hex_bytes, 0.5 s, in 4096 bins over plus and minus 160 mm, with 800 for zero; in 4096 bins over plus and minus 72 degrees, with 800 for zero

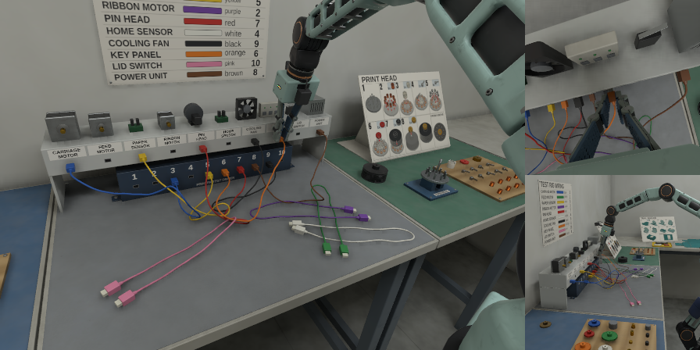R 73 324 827, -14 96 26, 89 1 45, 15. Base. Camera 1263, 3 49 87, 100 -6 0

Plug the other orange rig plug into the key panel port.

87080282D7FB80780BFFF800800800
